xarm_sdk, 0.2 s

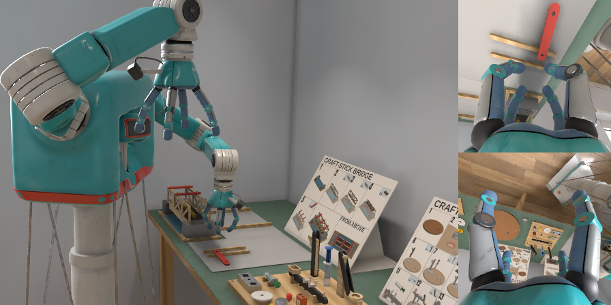R 310 -371 480, 0 0 -100, 0 100 0, 126, tips 0 -73 123, 72 0 123, 0 72 123, -72 0 123. L 305 261 89, -7 10 -99, -2 -100 -10, 42, tips 0 28 123, 28 0 123, 0 -28 123, -28 0 123. Base. Camera 541 -1416 633, -12 98 -18, 99 13 2
right.set_servo_cartesian([309.6, -370.7, 480.0, -180.0, 0.0, -180.0])
right.set_gripper_position(850)
right.move_thumb(0.0, -72.6, 123.2)
right.move_index(72.4, 0.0, 123.3)
right.move_middle(0.0, 72.4, 123.3)
right.move_ring(-72.4, 0.0, 123.3)
left.set_servo_cartesian([304.8, 260.7, 88.8, -174.4, 4.1, -0.5])
left.set_gripper_position(286)
left.move_thumb(0.0, 27.5, 123.2)
left.move_index(27.9, 0.0, 122.8)
left.move_middle(0.0, -28.3, 123.4)
left.move_ring(-27.8, 0.0, 123.0)
base.move(0.0, 0.0, 0.0)

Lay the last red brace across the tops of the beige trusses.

right.set_servo_cartesian([309.5, -370.7, 480.0, -180.0, -0.1, -180.0])
left.set_servo_cartesian([324.4, 224.3, 67.1, -174.7, 4.5, -7.5])
left.set_gripper_position(288)
left.move_thumb(0.0, 27.3, 123.1)
left.move_index(27.8, 0.0, 122.8)
left.move_middle(0.0, -28.5, 122.9)
left.move_ring(-27.8, 0.0, 123.5)
base.move(0.0, 0.1, 0.0)
